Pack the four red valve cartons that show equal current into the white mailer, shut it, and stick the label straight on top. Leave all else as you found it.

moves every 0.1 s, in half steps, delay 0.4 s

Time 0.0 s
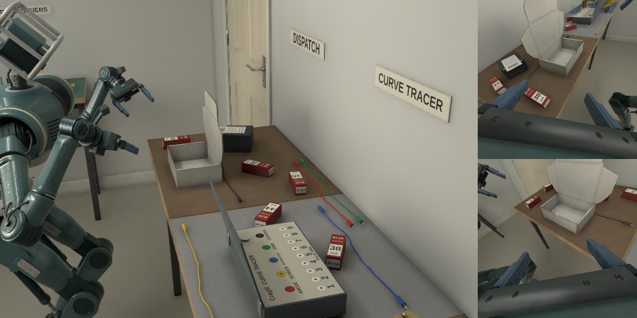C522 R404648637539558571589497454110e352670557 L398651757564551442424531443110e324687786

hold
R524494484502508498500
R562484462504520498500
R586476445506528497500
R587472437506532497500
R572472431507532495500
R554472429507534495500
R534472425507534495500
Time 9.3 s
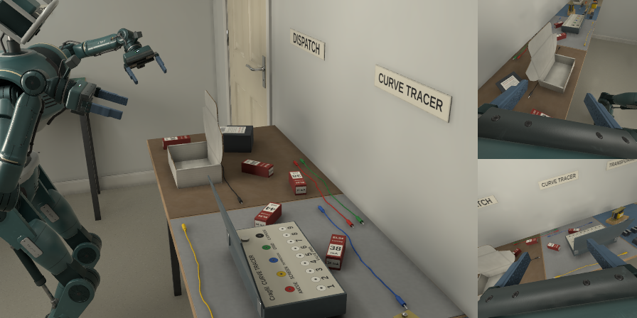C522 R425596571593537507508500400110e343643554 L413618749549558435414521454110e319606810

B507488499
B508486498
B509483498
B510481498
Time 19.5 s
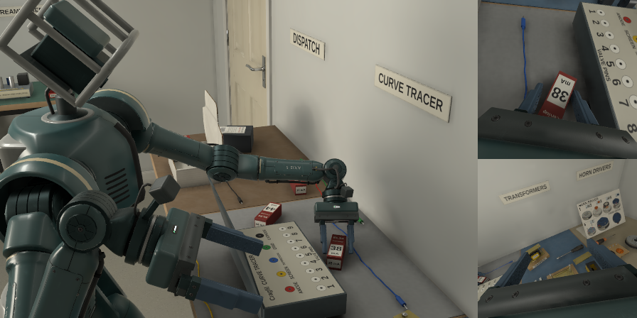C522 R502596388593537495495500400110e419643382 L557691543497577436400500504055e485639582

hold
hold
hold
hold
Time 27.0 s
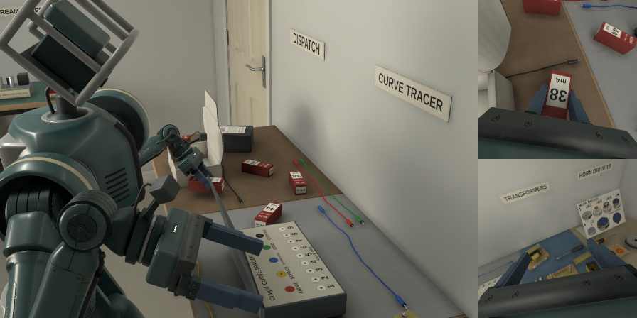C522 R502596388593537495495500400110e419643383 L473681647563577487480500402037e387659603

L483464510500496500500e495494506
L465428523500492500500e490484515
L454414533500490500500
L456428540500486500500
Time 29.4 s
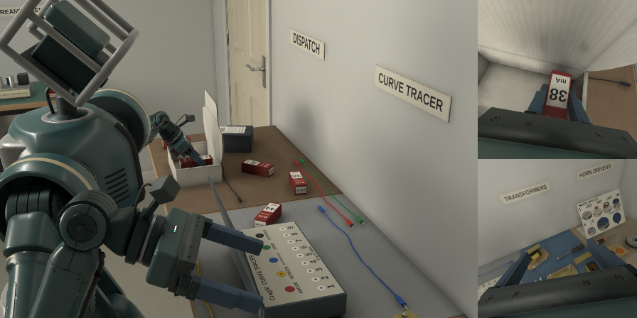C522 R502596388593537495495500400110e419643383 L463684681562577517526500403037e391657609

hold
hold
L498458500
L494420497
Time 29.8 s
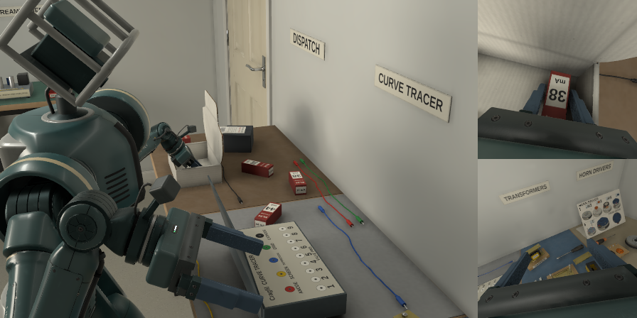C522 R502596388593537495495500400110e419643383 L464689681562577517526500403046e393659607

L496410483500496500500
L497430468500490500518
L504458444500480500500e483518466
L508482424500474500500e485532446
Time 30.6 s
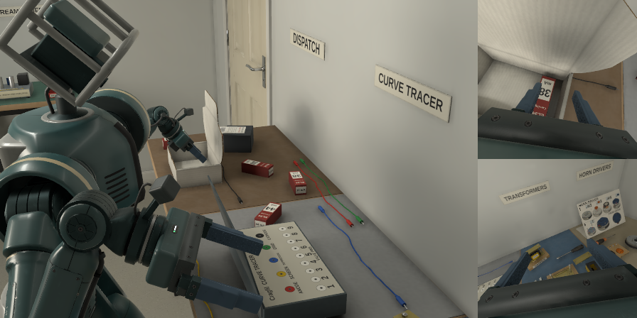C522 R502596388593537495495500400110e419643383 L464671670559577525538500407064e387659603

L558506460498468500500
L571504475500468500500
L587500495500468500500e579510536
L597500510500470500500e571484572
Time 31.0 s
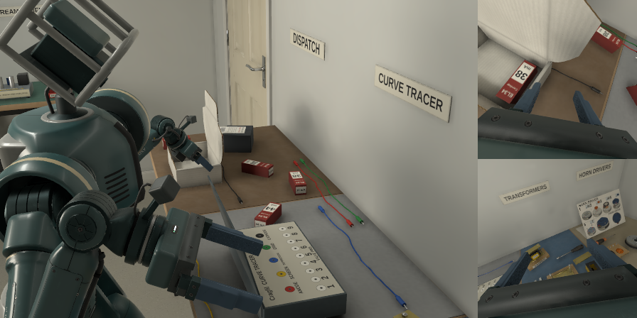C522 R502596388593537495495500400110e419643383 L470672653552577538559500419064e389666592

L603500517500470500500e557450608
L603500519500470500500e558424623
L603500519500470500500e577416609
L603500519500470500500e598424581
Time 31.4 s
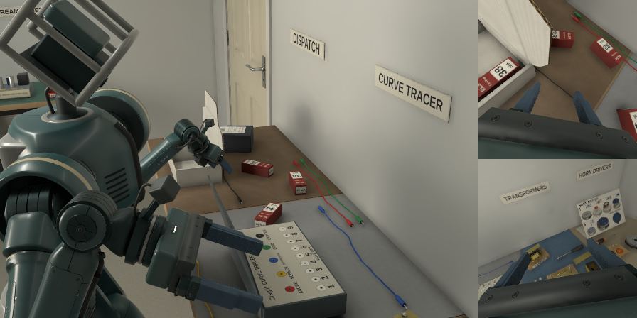C522 R502596388593537495495500400110e419643383 L490673651541577549577500436064e404668600

L601500519500468500500e611436552
L601500519498470498500e620446529
L599500518498470498500e622450509
L599502516498472500500e623452493
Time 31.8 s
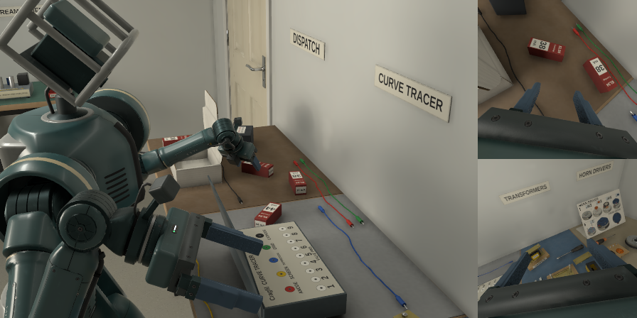C522 R502596388593537495495500400110e419643383 L509673654531577557588501452064e420652621

L599502514498472500500e625450477
L597504512498472500500e625448463
L567500509498482498500e586460469
hold
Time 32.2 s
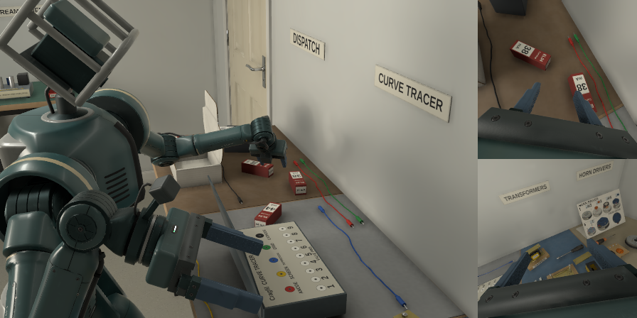C522 R502596388593537495495500400110e419643383 L529673658517576562596501473064e445642624

hold
L502502498500500500500
L502502498500500500500
hold
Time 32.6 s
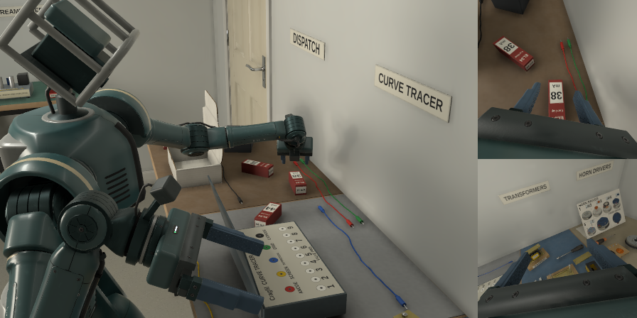C522 R502596388593537495495500400110e419643383 L542673660509577564599500486064e463634618

L502520502e500498502
L506546505500502500500e502494502
L507562507500504500500e504494500
L507564507500504500492e506496497
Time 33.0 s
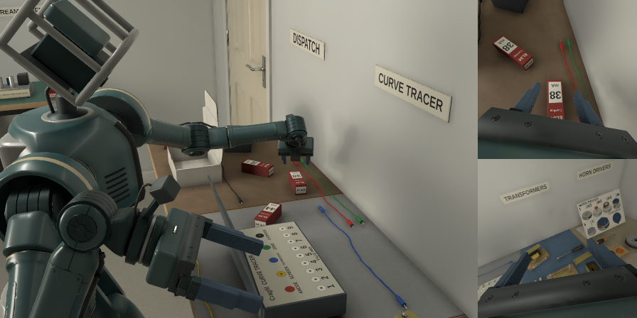C522 R502596388593537495495500400110e419643383 L543673660509576564599500486064e463634618

L505556507e511496493
L503546506e511498491
L502526504e507498495
L500510502
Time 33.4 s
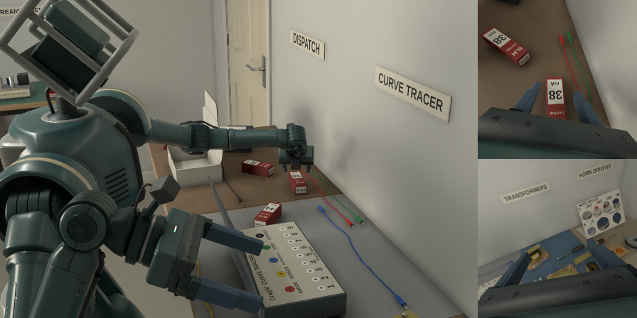C522 R502596388593537495495500400110e419643383 L544684662510576564599500484064e464633618

hold
L498500500500500500479
hold
hold
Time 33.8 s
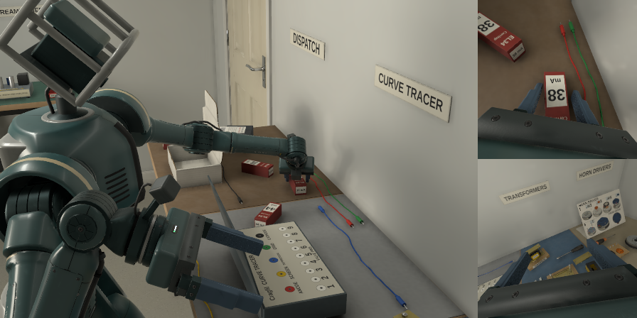C522 R502596388593537495495500400110e419643383 L544690662510576564599500484056e466633616

hold
L502498500
L502468500e497480514
L500430500e489464527
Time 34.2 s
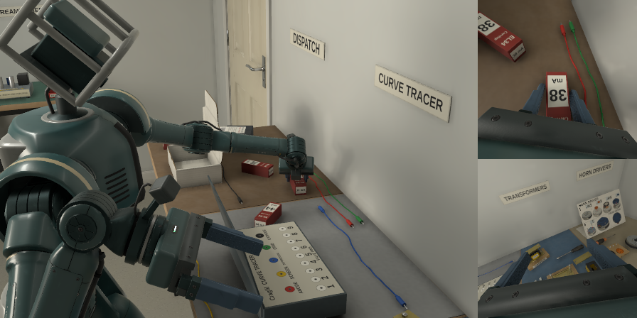C522 R502596388593537495495500400110e419643383 L544690662510576564599500484038e466633617

L498434502
L500470500
hold
hold
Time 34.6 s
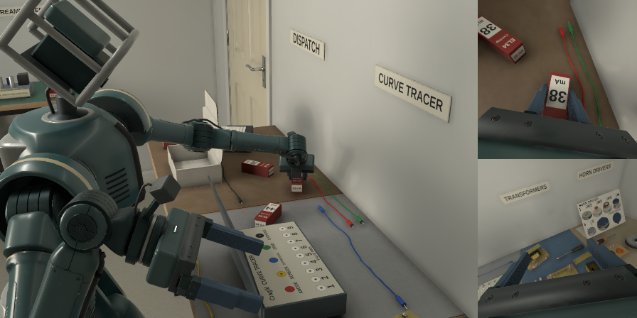C522 R502596388593537495495500400110e420643383 L544684662510576564599500484037e465629619

R544500503499486506500 L496476465500514500500
R590500505499472512500 L489452431500526500500
R608502505499466514500 L485446410500534500500
R600502504499468514500e529414469 L486456406500536500500
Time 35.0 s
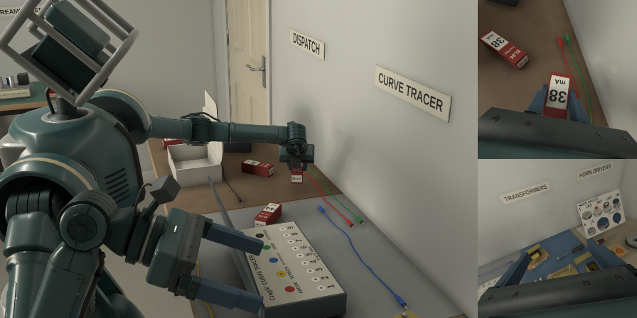C522 R502596388593537495495500400110e419643383 L544680663510576564599500484037e464628620

R584502503499470512500 L486460406500536500500
R570500499499472512500 L486462406500534500500
R559500498497470512500 L486460404500536500500
R548498501495468512500 L486458398500538502500
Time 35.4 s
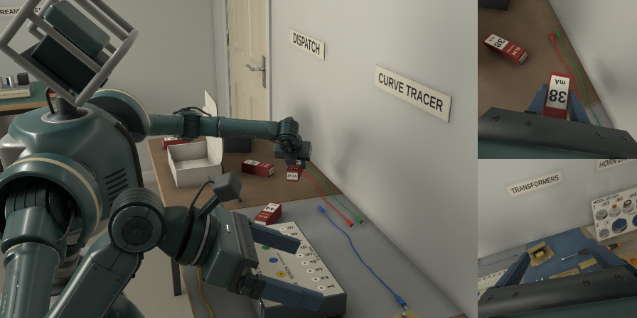C522 R522597390588546515516500401110e424627376 L542671646524576560593500463037e455624628

R535500508495464512500 L485456394498540502500
R519500508493464513500 L483456390498540500500
R507500509493464513500 L481454389500540500500
R501498508491464511500 L484454388500542500500
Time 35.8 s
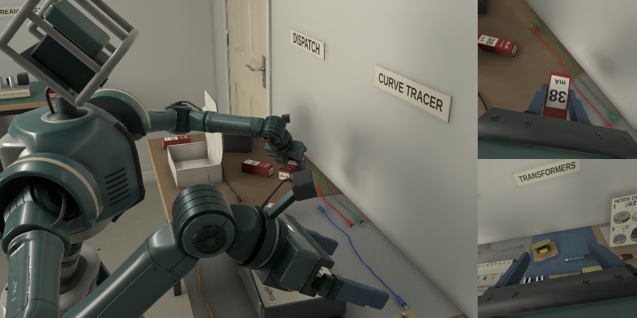C522 R535597390578553532538500408110e436617376 L538662626539576552580500440037e450621631

R499500506493472509500 L484456388500542500500
R498500502495486506500 L484456388500542500500
R498500500 L482454387500540500500e532498485
L482454387498540502500
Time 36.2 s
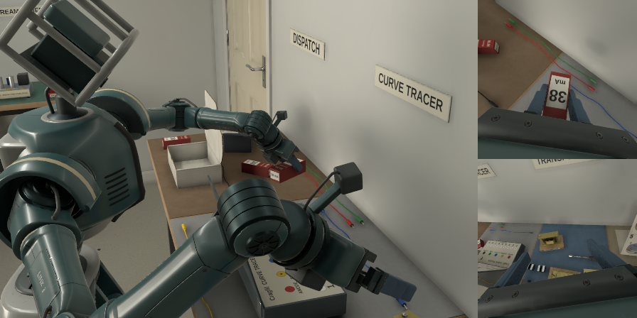C522 R537597392562562549562500421110e449613380 L535653603552576538559500419037e450620632

L481456389500540502500
L480458387500540500500
L480458387500540500500
R500500500 L480458387498540500500
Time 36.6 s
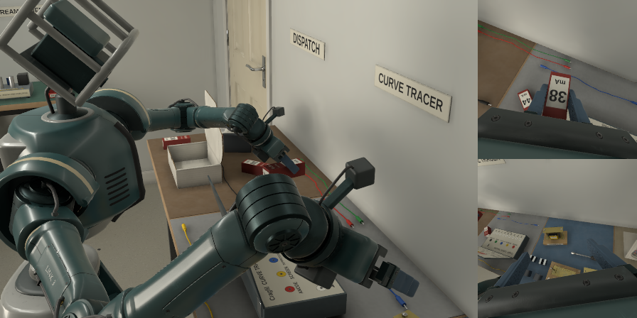C522 R537596393557564551567500426110e452611381 L530644580561576522533500406037e456620628

L480460387500540500500
L480464387500538500500
L480468385500536500500
L478470383498536502500e559478438
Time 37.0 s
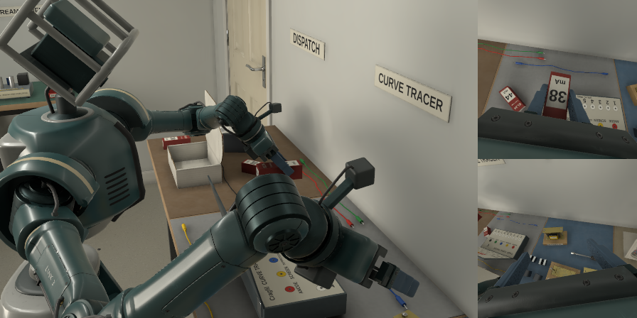C522 R537596393557564551567500425110e452611381 L525634553565576501501500400037e468621620

L480472383498534502500e554462441
L480474385500534500500
L480478383500532500500
L478482383500532500500
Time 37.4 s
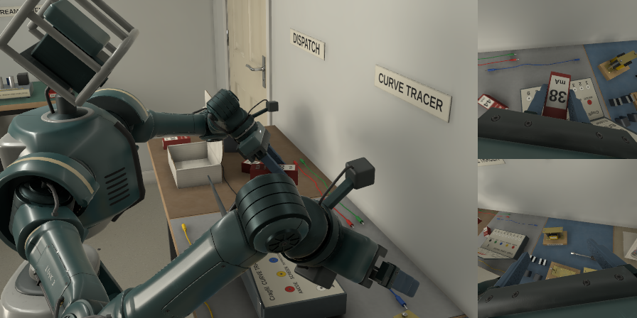C522 R537596393557564551567500425110e452611381 L521628532563577486478500402037e481620607

L480484383498530500500
L480486381498530500500
L480488381500528500500
L480490381500528500500
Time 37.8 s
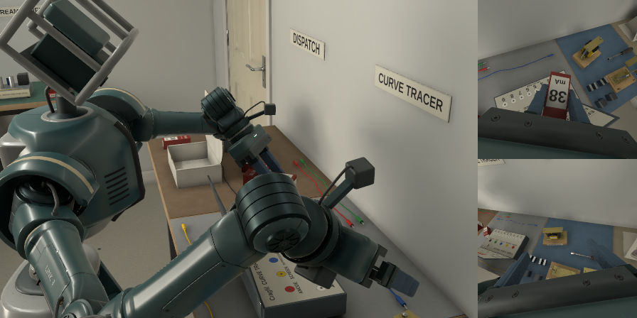C522 R537596393557564551567500425110e452611381 L517623508558577472456500410037e491614591

L480490381498528500500
L480490383498530500500
L482490404500524500500
L489494449500512500500
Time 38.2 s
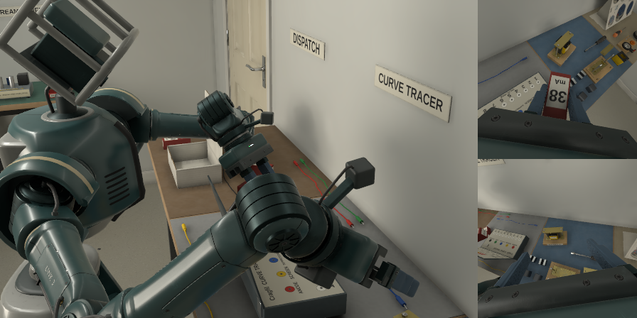C522 R537596393557564551567500425110e452611381 L512621483551577461439500421037e496611572

hold
hold
L502500502498500500500
hold
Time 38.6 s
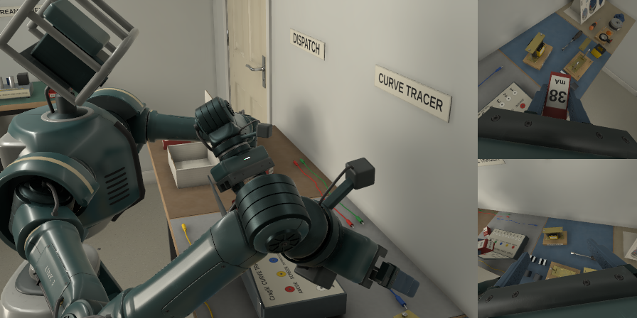C522 R537597393557564551567500425110e452611381 L509619464544577454427500432037e497608557

hold
B500501501
B499504506
B499509513
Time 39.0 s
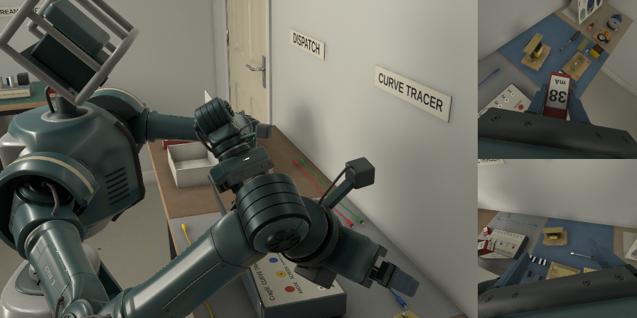C522 R537596393557564551567500425110e452611381 L509619465544577453427500432037e497609558

B498515520
B497520527
B496524533
B495528539
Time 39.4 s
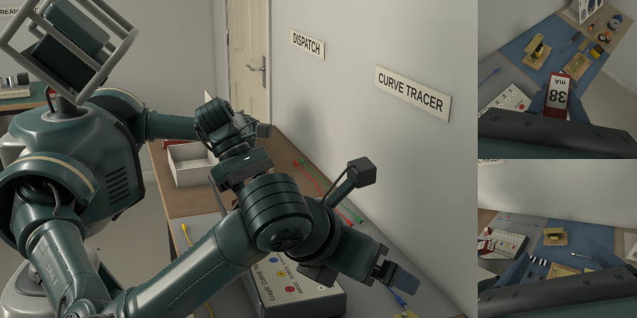C522 R540597398556564553568500427110e454611384 L510619469545577454429500430037e496609561

B494531543
B494534547
B494536550
B493538552
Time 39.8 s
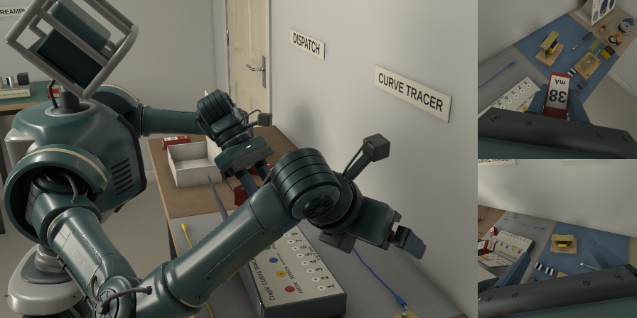C522 R547597419551564557574501433110e463611398 L511619487549577458435500424037e489609579

B492539553
B493538553
B493537552
B494535549
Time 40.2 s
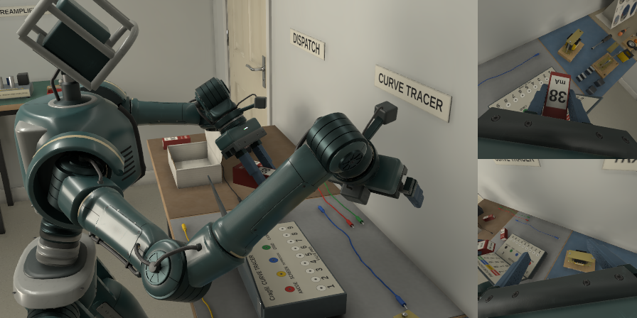C522 R556597455542564564583501444110e476611423 L511619518554577465446500416037e476609605

B494533546
B495530542
B495527537
B496523531
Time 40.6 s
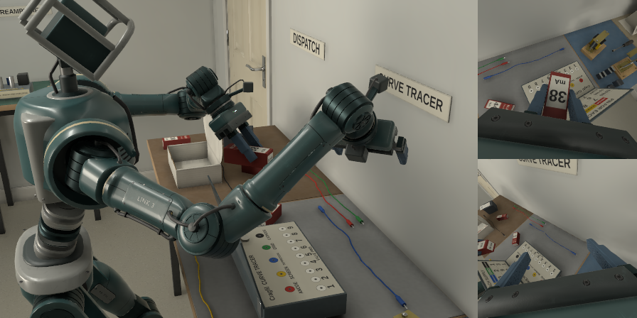C522 R559597494532564569590500457110e485611450 L505619550559577474459500409037e457609630

B497518525
B498512518
B499507511
B500504505
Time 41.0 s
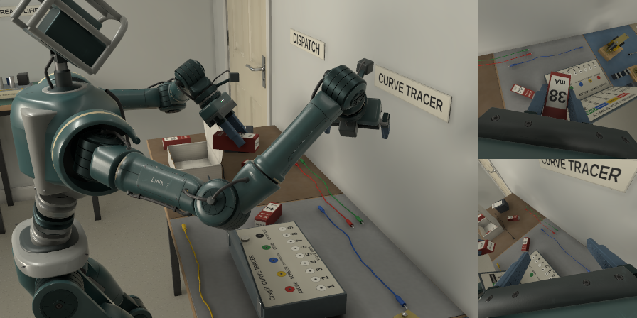C522 R558596523525564573595500468110e489611471 L498619572561576480470500405037e442609647

B502504506
B504509514
B506515524
B508521533
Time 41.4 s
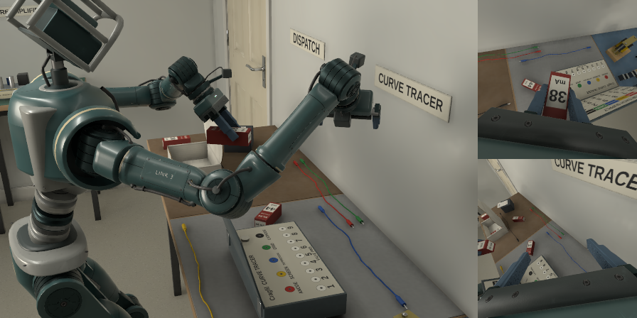C522 R557596533522564573596500471110e490611478 L495619579562577483473500404037e436609652

B510526541
B511531547
B512534552
B513537557
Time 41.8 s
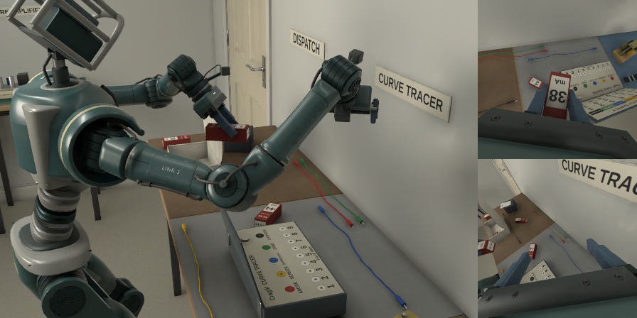C522 R557596549517564575597500477110e494611491 L493619592563577487479500402037e430609661

B513538560
B513539560
B513538559
B513536557
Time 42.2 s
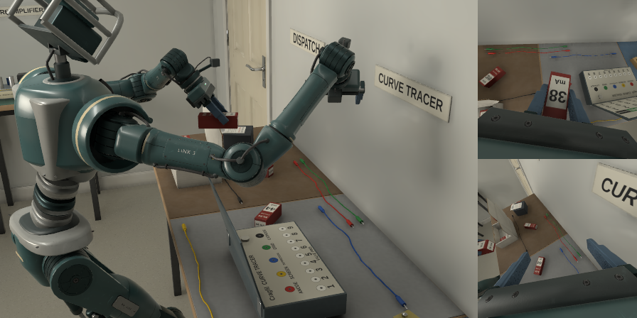C522 R555596589506564577600500492110e500611522 L485619622564577496494500400037e412609681

B513534554
B512531549
B510527543
B508522535
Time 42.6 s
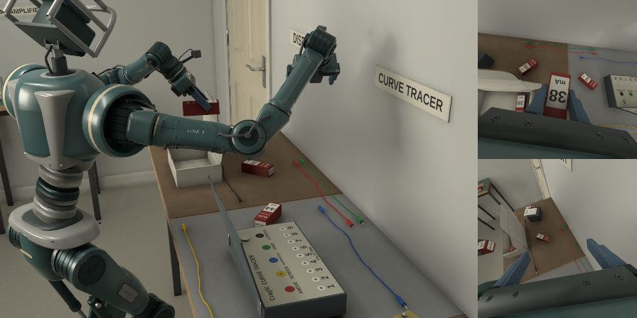C522 R544596635493564576600500509110e502611559 L469619655564577507511500401037e387609700

B506517527
B504511517
B502505508
hold
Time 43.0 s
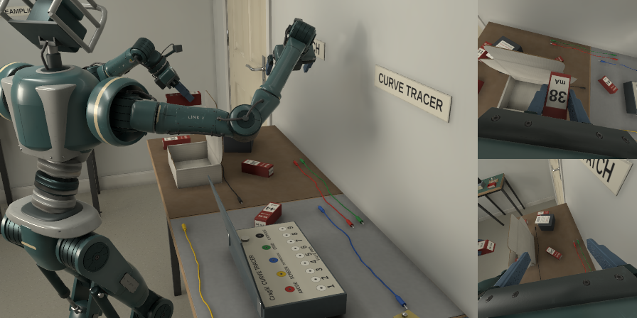C522 R530596667483564575598500522110e499611587 L454619677563576515524500403037e367609712

hold
hold
hold
L505536511
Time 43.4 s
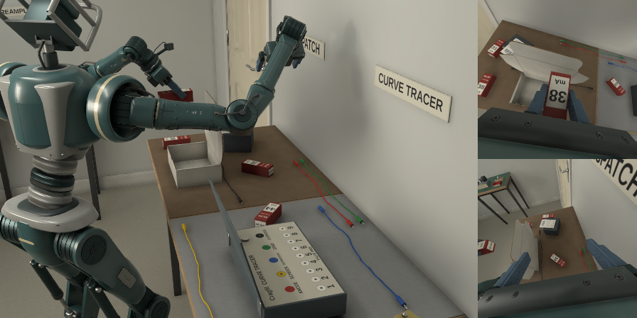C522 R527596675481564574597500525110e498611593 L450619683562577517527500404037e362609714

L512572521
L513594528
L513590526
L513590526
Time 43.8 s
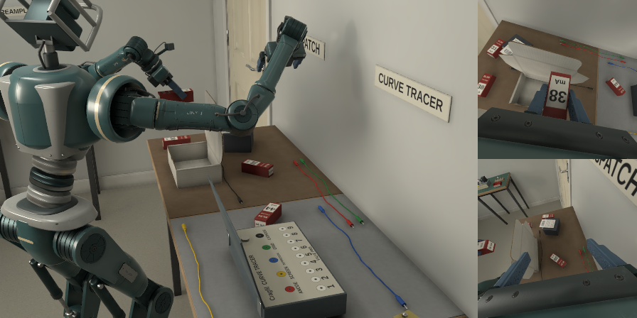C522 R527596674481564574597500525110e498611593 L450621683562576517527500404037e361610714

L513590526
L513592528
L513590526
L513588526
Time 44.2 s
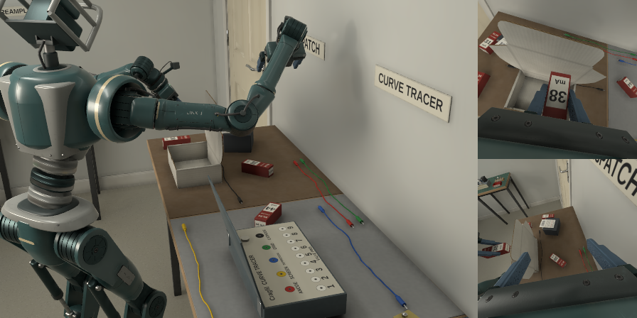C522 R527596674481564574597500525110e498611593 L453640688562577517527500404037e357621715

L514584524500502500500
L508554515
hold
hold
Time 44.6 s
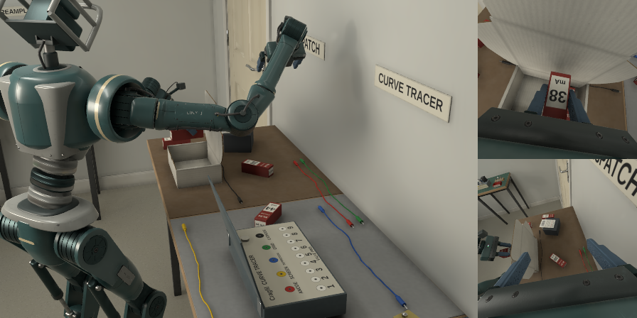C522 R527596674481564574597500525110e498611593 L456659694562577517527500404037e354630713

L498498500
L500504500
L502528496
L505556490
L507574491500502500500
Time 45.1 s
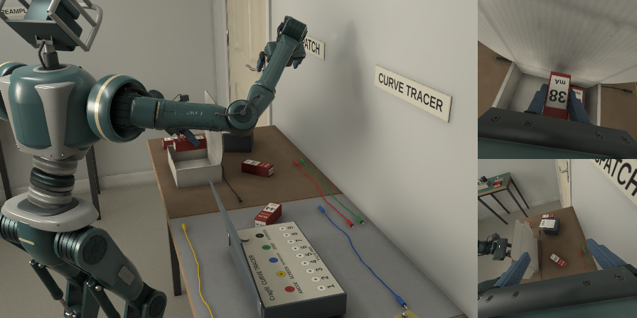C522 R527596674481564574597500525110e498611593 L458666696562577517526500403037e353633712

L509576495
L507566495
L507554489
L508540481
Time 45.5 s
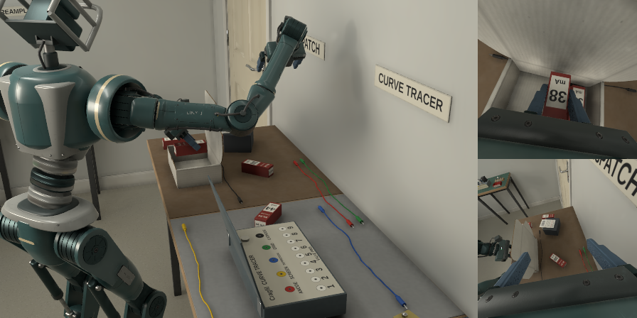C522 R527596674481564574597500525110e498611593 L458674695562577516526500403037e353637709

L508528477500500500508
L506514485
hold
L498508500
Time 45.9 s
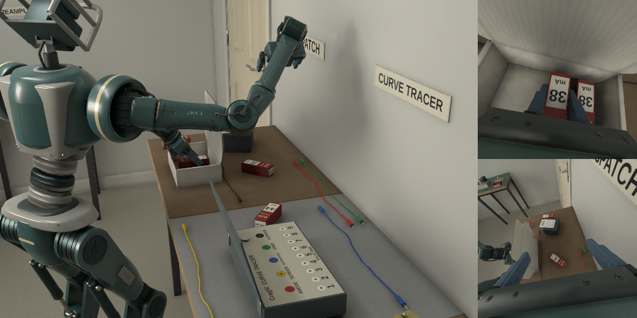C522 R527596674481564574597500525110e498611593 L460687693562577516525500403037e354643705

hold
hold
L494468497
L492428499
L491406513
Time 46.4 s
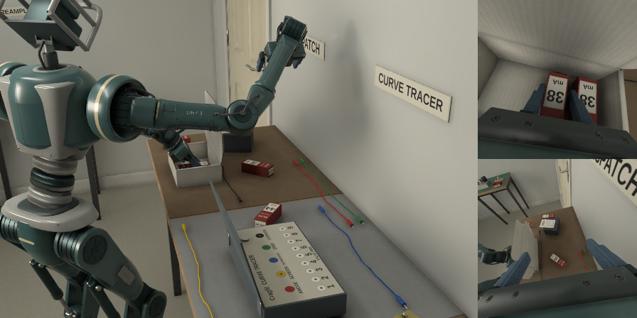C522 R527596674481564574597500525110e498611593 L461689690563576516525499403045e355644704

L483422528500500500518
L476444554
L472460576e462466536
L468474591
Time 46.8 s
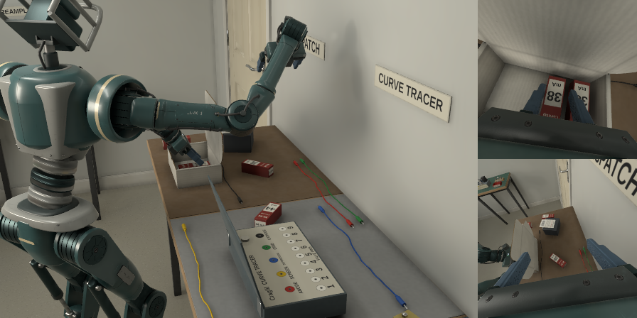C522 R527596674481564574597500525110e498611593 L460677691563576516525500403045e354639707

L466480597
L466488599
L464492599
L464498599
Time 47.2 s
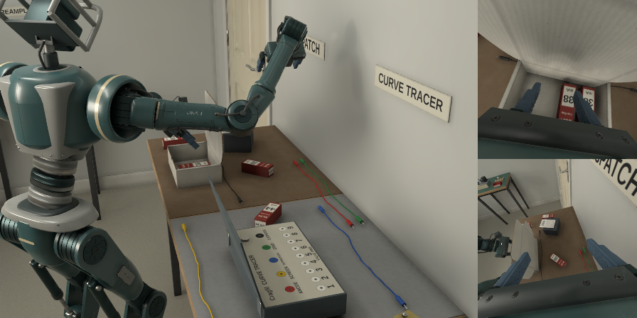C522 R527596674481564574597500525110e498611593 L454668705563576516525500403063e347633715

L462504599
L462510597500502500500
L462516597
L462520597
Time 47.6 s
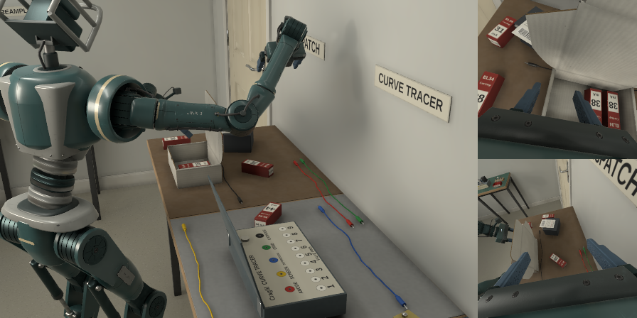C522 R527596674481564574597500525110e498611593 L447666726563576516525499403063e337629719

L460524596
L460524596500502500500
L463524589
L478514556
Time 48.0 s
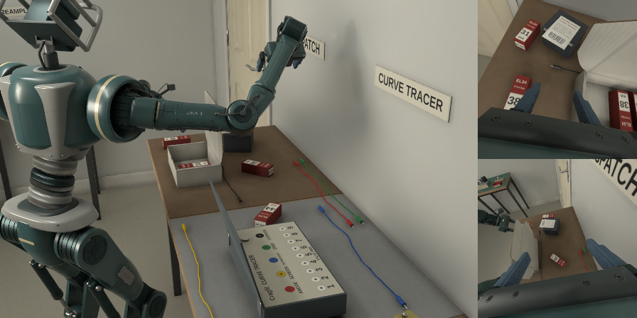C522 R527596674481564574597500525110e498611593 L439669746563576515524499403063e331628720

L492506519
hold
hold
hold
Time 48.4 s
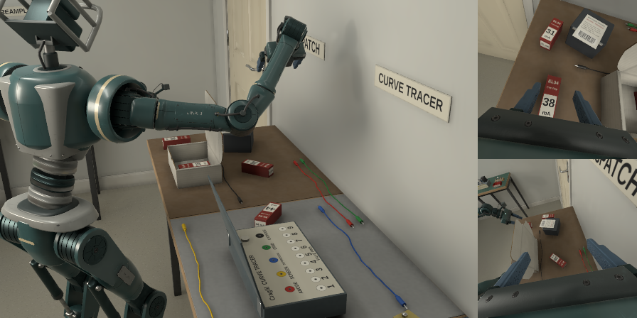C522 R527596674481564574597500525110e498611593 L432674763563576515524499403063e331628720

hold
hold
hold
L502500500
hold
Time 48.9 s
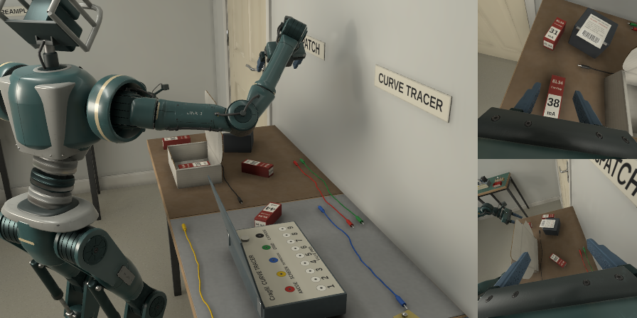C522 R527596674481564574597500525110e498611593 L432674763563576515524500403063e331628720

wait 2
L506524501
L514548501500502500500
L518564502
L518560504500502500486
